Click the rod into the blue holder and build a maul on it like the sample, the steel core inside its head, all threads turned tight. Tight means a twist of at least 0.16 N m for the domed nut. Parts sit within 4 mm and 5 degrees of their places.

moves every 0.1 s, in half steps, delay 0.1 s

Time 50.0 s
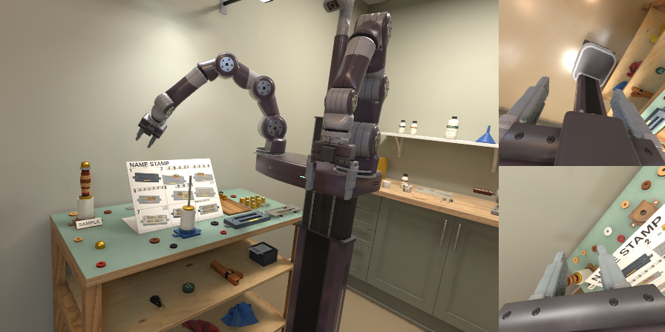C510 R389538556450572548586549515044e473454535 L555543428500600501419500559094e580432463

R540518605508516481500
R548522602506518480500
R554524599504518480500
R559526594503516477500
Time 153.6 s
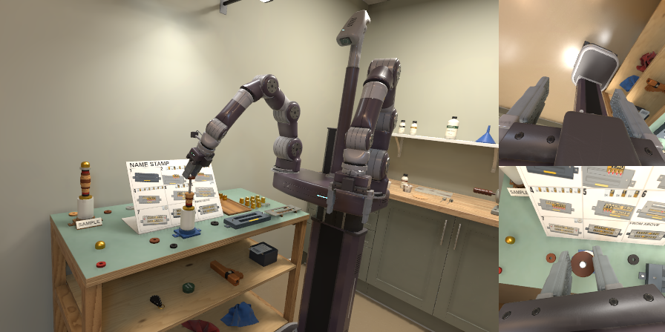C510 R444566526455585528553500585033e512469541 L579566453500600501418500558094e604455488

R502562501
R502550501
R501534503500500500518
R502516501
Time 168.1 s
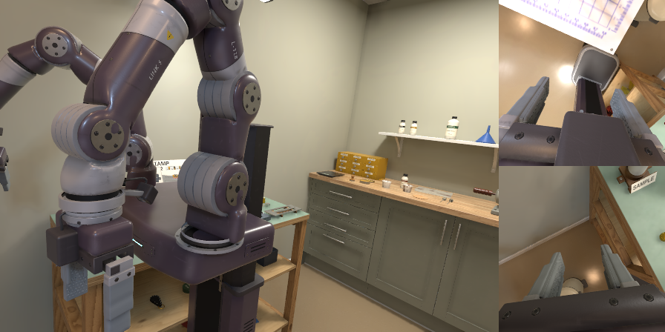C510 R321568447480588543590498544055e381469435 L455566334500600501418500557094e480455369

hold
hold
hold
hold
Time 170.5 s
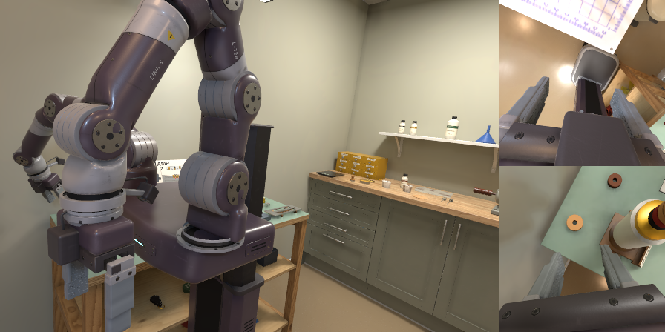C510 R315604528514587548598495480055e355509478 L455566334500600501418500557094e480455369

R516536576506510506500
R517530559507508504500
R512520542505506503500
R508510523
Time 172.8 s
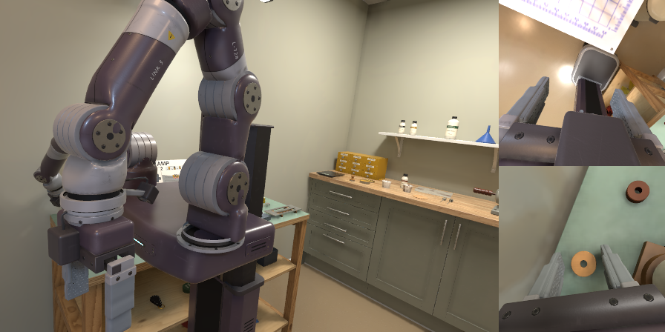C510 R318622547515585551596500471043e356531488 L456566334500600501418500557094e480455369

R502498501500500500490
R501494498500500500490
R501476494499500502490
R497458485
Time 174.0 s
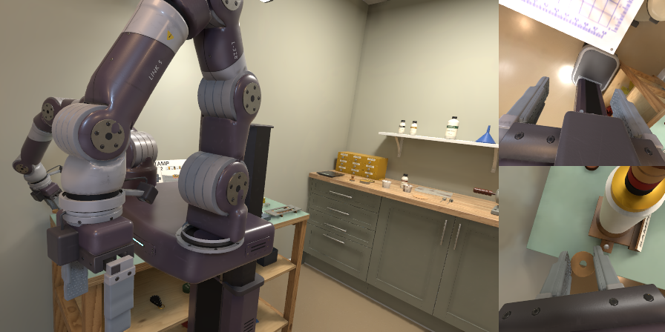C510 R321609519519587545592500462034e355508474 L455566334501600501418500557094e480455369

R607470455498524490500
R610464468499526493500
R608456476499530493500
R606450479498532495500
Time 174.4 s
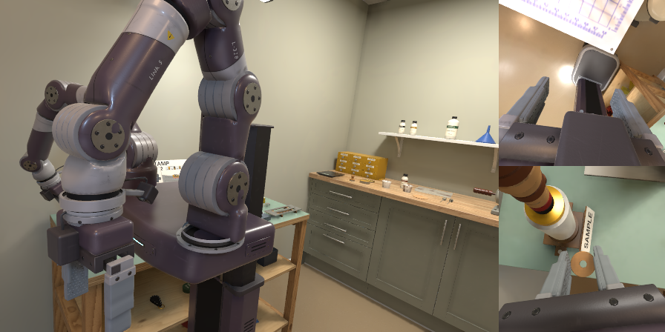C510 R342603509529586541586496448034e362496470 L455566334501600501418500557094e480455369

R604444478500536496500
R601442476501538498500
R593440474500538500500
R585442472498538499500
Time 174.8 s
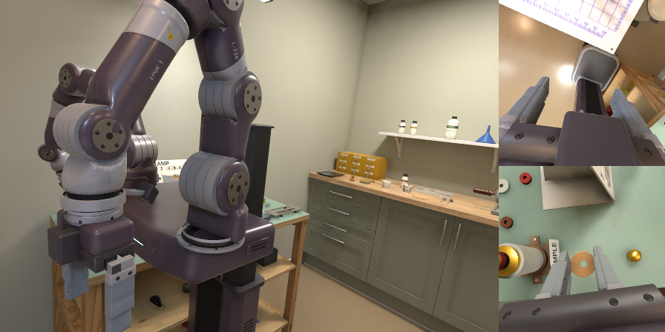C510 R363592504539586533570495429034e373483470 L455566334501600501418500557094e480455369

R571448472497536501500
R558454472499534502500
R542464477499526502500
R530476482498518499500
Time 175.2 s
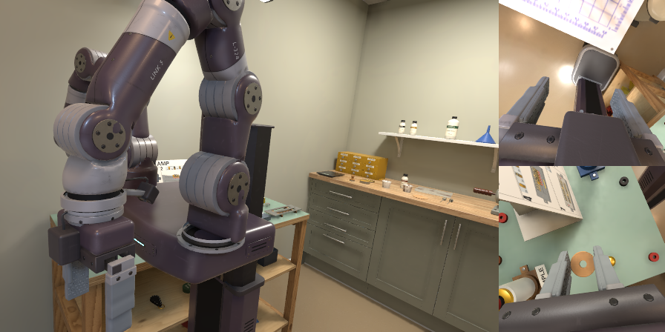C510 R377581499544587522551496414034e385473468 L456566334500600501418500557094e480455369

R516486491498510499500
hold
hold
hold
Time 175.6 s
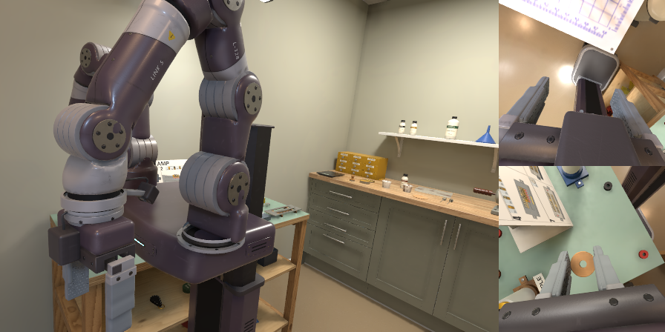C510 R381578497546587517543495410034e388470467 L456566334500600501418500557094e480455369

R501494498 L501494498
R501480498e504484497 L501482498e500482500
R501464498e504468497 L501466498e500466500
R500454500e503458499 L503456499e502458501
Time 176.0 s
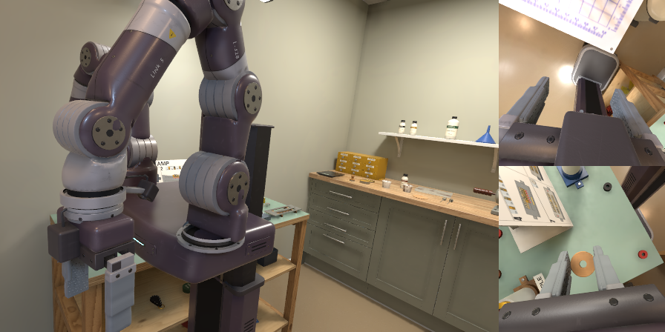C510 R381576497546587517543495410034e389469466 L455564334500600501418500557094e480454369

R503456499e503458499 L502456501e503460504
R503464499e497462501 L500464500e497462496
R501480498e494478503 L501480498e495474493
hold
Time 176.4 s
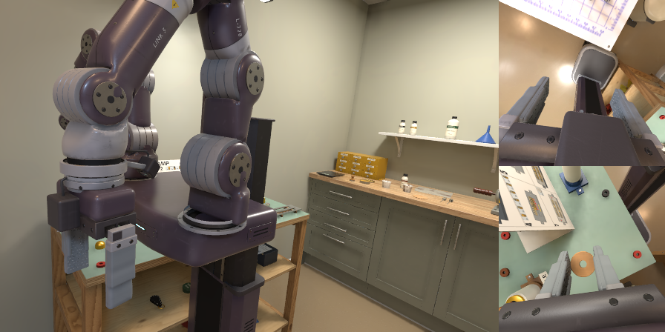C510 R382568497546587517543495410034e389460466 L456555334500600501418500557094e480445369

hold
hold
R502498501
hold
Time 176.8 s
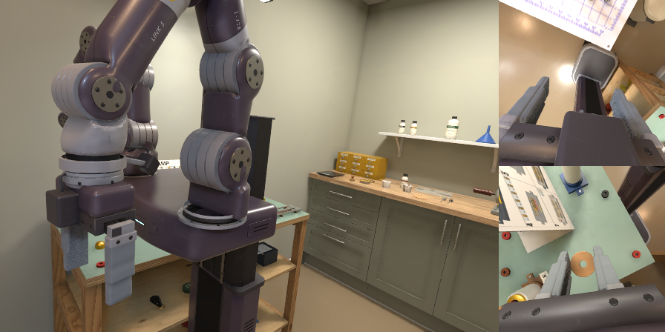C510 R381567496546587517543495410034e388459466 L455555334500600501418500557094e480444369

B495500500
B485500500
B471499500
B459499499
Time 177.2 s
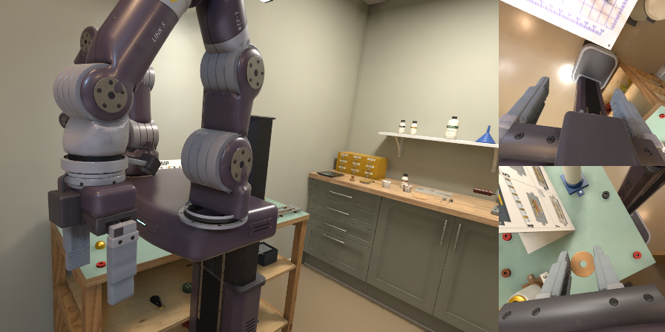C510 R382567498546587517543495410034e390459468 L456555335501600501418500557094e482444371

B449499499
B442499499
B437499499
B435499499
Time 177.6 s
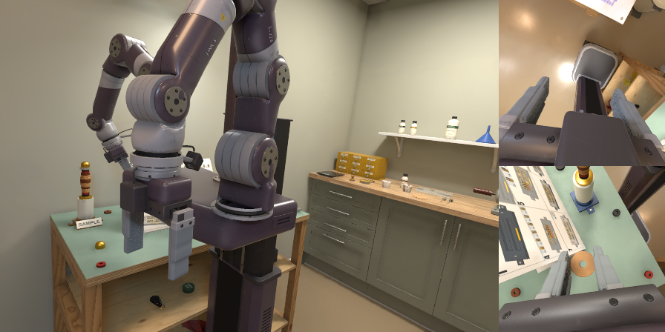C510 R398567513546587517543495410034e405459483 L472555350500600501418500557094e496444385

B437499499
B441499499
B448499499
B457499499
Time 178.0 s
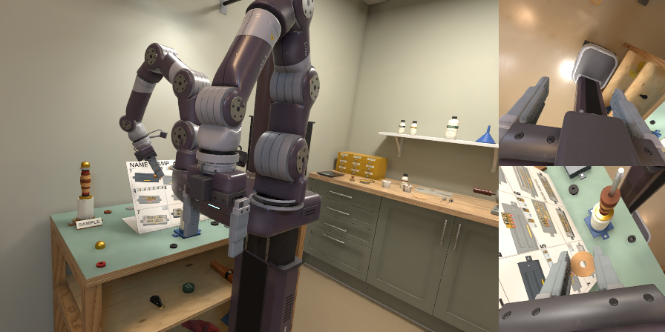C510 R417567532546587517543495410034e424459502 L491555369500600501418500557094e515444403

B468499500
B481499500
hold
hold
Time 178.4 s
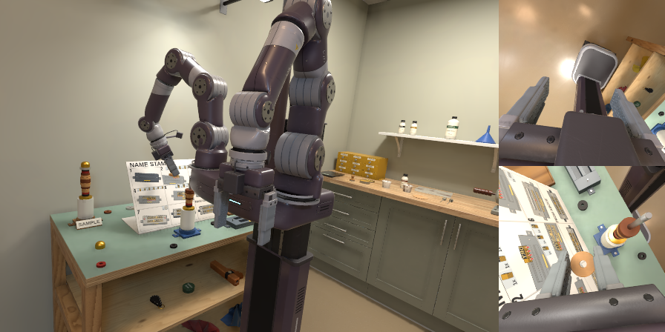C510 R428567543546587516543495410034e434459512 L501555379500600500418500557094e524444413

hold
hold
hold
R509498487501496503500
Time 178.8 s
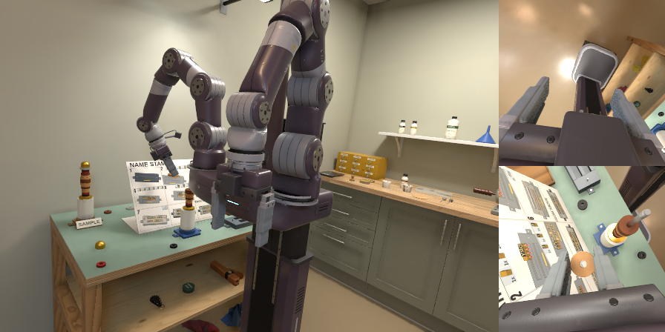C510 R426567542546587517543495410034e434459512 L500555378501600501418500557094e525444414

R512496468504492505500
R518480453509492505500e530472460
R526462446512498504500
R543460448507508499500
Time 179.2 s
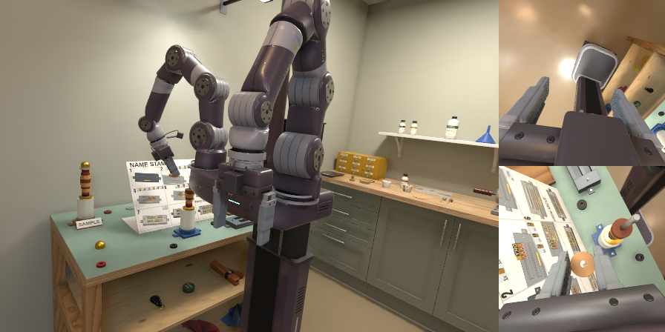C510 R429566537543588522547500412034e437456507 L500555379500600500418500557094e525444414

R558468454502518492500
R556478466498520490500
R542486477497516492500
R523492487
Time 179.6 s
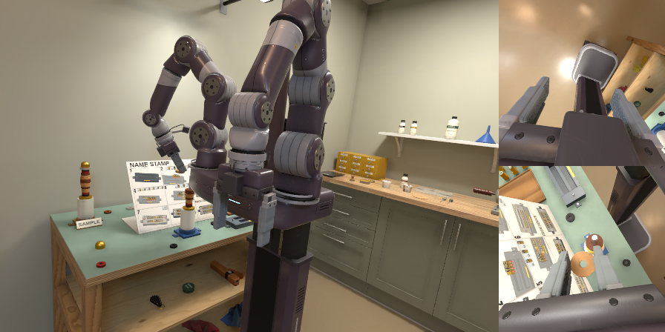C510 R439559527547586522539502408034e446451500 L500555379500600501418500557094e524443413

hold
hold
R501500498
R503500499
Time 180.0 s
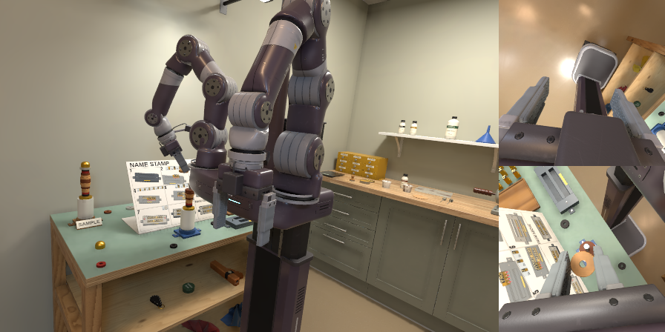C510 R442558526549585519535500406034e448451500 L500555379500600501418500557094e524443413

R518500500
R533500502e507490504 Le500502500
R533502502
R527504501
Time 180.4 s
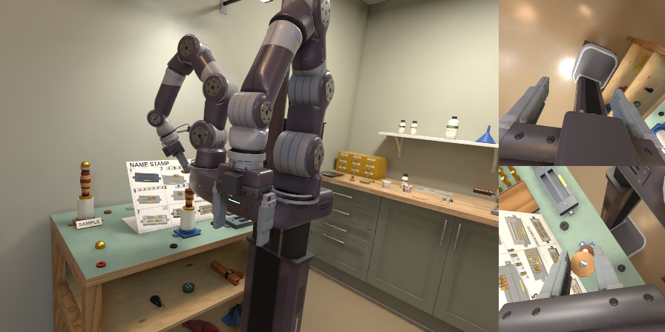C510 R445558526549585519535500406034e449450500 L500555379500600501418500557094e524443413

R516504499e495498504 Le500502500
R507504499
R503508499
R502512501
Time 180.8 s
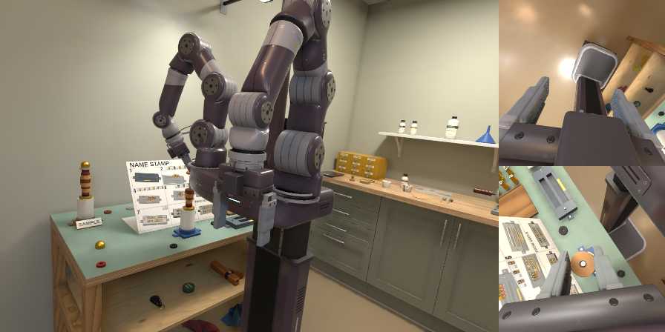C510 R449559526549585519535500406034e448449501 L500555379500600501418500557094e524443413

R500512500
R500510500
hold
hold
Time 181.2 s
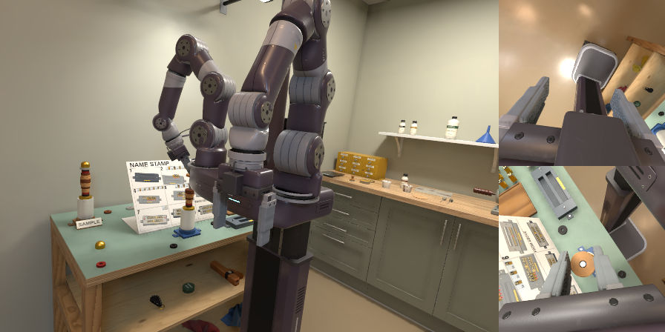C510 R449562526549585519535500406034e446450502 L500555379500600501418500557094e525443413

Re486496509
hold
hold
R501518498
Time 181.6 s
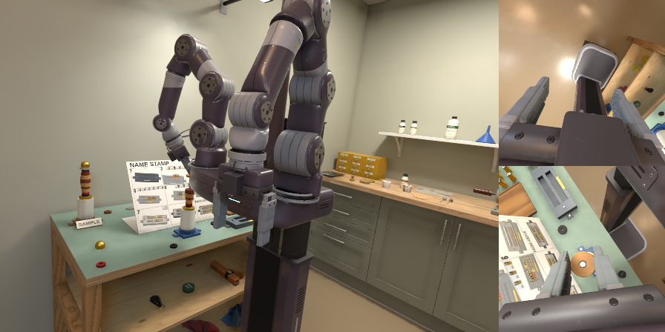C510 R449562526549585519535500406034e445450503 L500555379500600501418500557094e525443413

R503538499
R503548499e453530525 Le500502500
R501546498
R501538498498500499490
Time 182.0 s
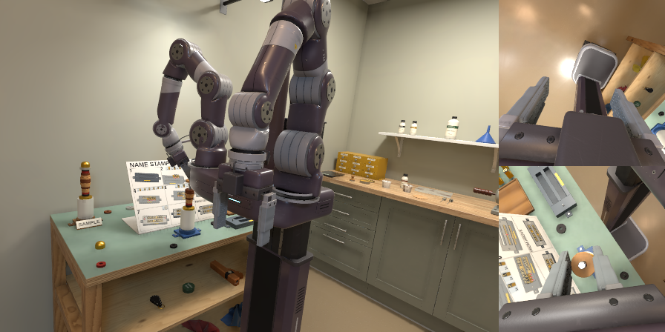C510 R449569526549585519535501406033e439454506 L500555379500600501418500557094e525444413

R501526498500500500518
R501512498
hold
hold
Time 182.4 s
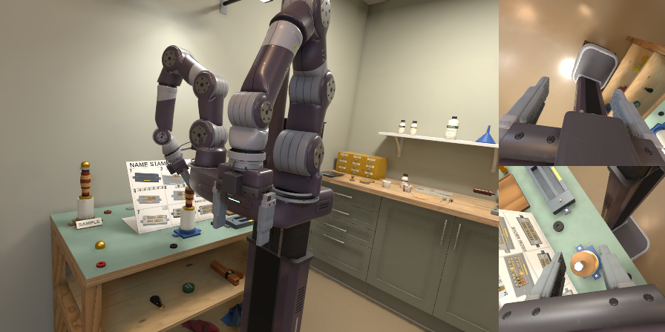C510 R449575526550585519535500406051e434458508 L500555379500600501418500557094e525444414

R500494500
R488478496
R478458491
R465440486
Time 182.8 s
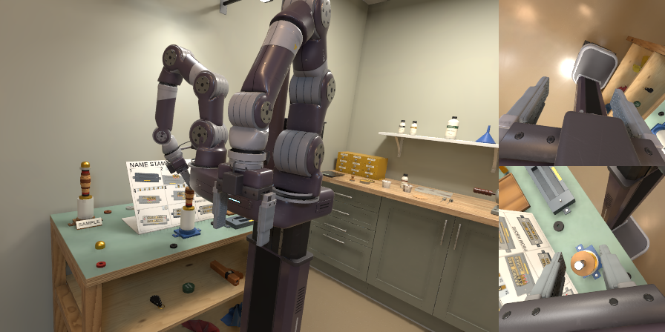C510 R448573526549585519535500406051e435457507 L500555379500600501418500557094e525444414

R456432488499498502500
R438440510498492508500
R423454539500484513500
R415466562502478517500
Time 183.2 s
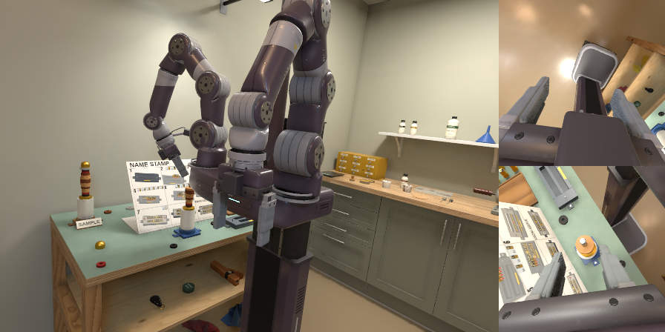C510 R438560525546586520538501407051e441449502 L500555379500600501418500557094e525444414

R413472574503474520500
R417472580506472519500
R422470583507470517500
R428470589509468514500
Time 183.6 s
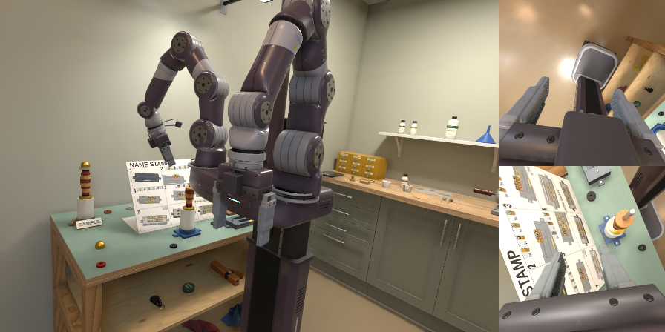C510 R420554539531591528553509415051e442448504 L500555379500600501418500557094e525444413

R430472594508466511500
R437480598508466506500
R441490602508466502500
R450508603505464498500
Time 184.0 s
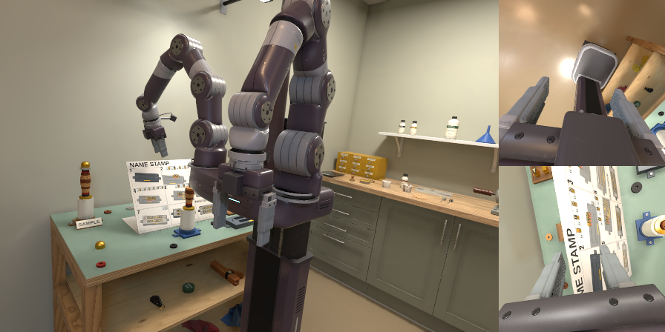C510 R406549559516591537570516430051e439449510 L500555379500600501418500557094e525444413

R458524602503464495500
R466544595501466494500
R472560587497468492500
R480574577495470493500
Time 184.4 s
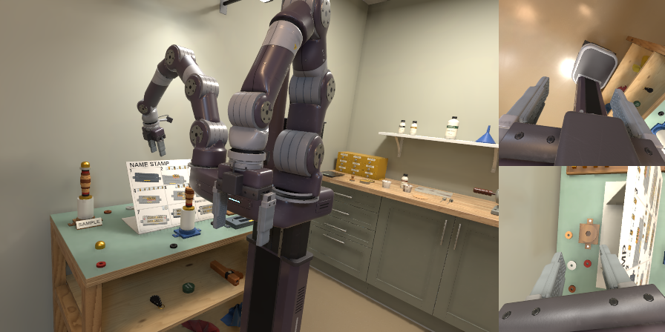C510 R397554580510591541585513450051e431456522 L500555379500600501418500557094e525444413

R484584569493472492500
R488592557493476492500
R490598549492478494500
R492600541491478495500
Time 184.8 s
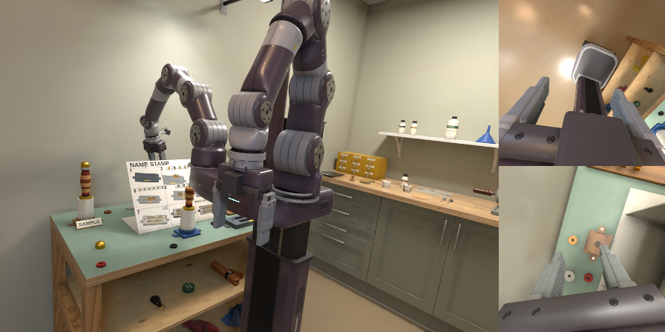C510 R393572594509592537594504467051e423471536 L500555379500600501418500557094e525444413

R492604537493478496500
R489604533494478499500
R485604528494480499500
R482598526495480502500
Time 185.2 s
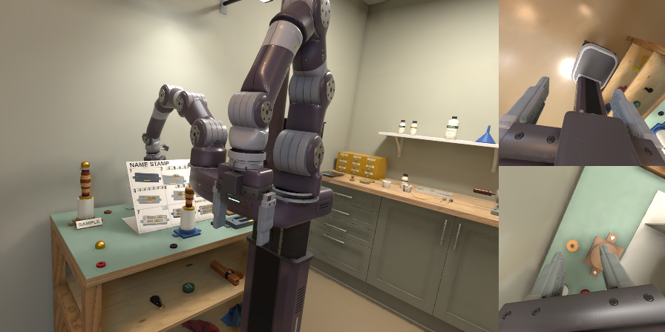C510 R390593603507595532598499481051e419490547 L500555379500600501418500557094e525444413

R482586522496482503500
R482566517498486504500
R485548510501488503500
R491524504
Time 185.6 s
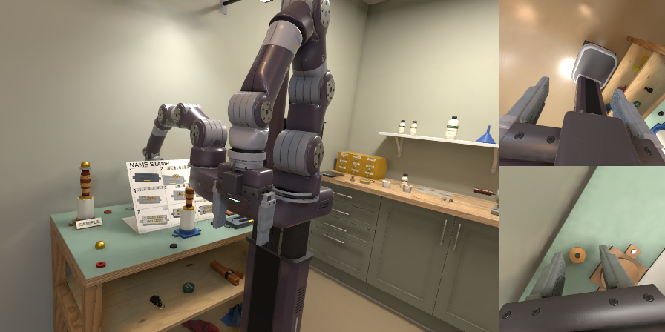C510 R386612608503596528600498494051e417508552 L500555379500600501418500557094e525444413

R496506500501498503500
hold
R501498498
hold
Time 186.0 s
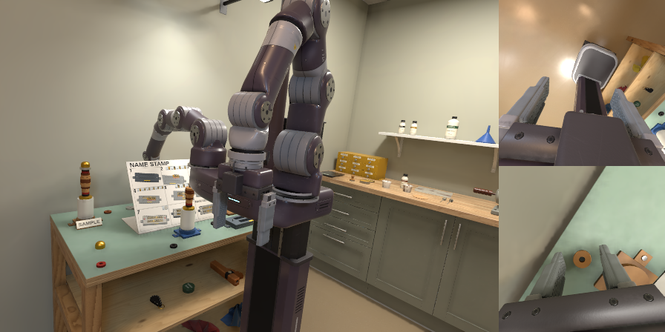C510 R385615608501596529600500496051e417512553 L500555379500600501418500557094e525444413

hold
R497516496
R497534494
R497538494
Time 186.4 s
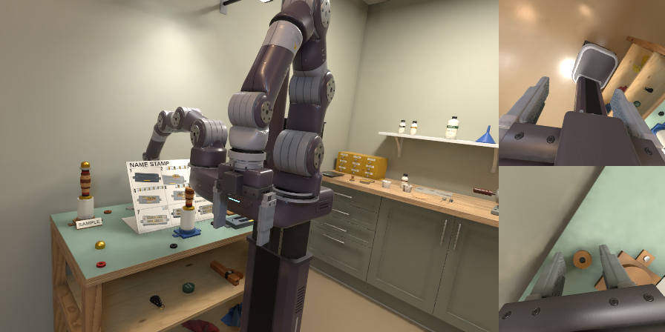C510 R385618608501596528600500496051e417513553 L500555379500600501418500557094e525444413

R499532497
R501518498
R501506498
R501500498
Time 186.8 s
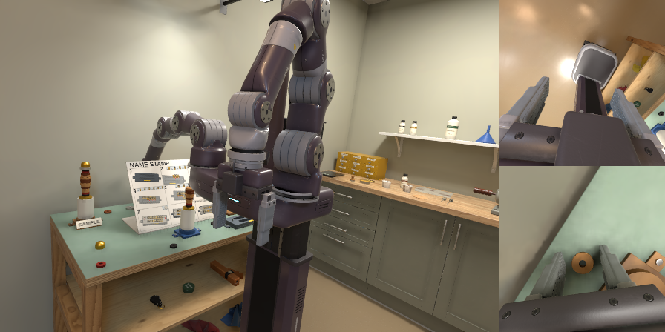C510 R384623608501596529600500496051e416520553 L500555379500600501418500557094e525444413

R501500498500500500460
R501500498500500500460
R501500498500500500460
R503500499501500498490
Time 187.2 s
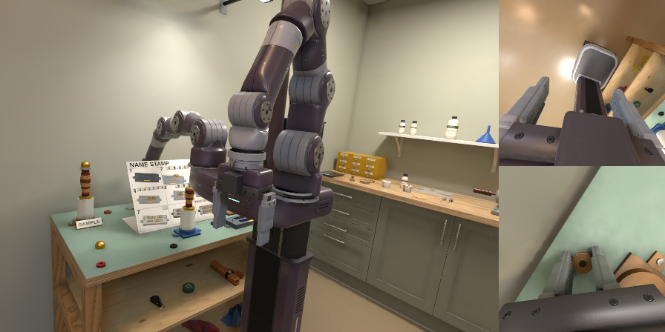C510 R384623608501596529600500496030e416520553 L500555379500600501418500557094e525444413

R503496499501500498490
R505478498500502500490
R506456497499504502500
R518444491497514501500
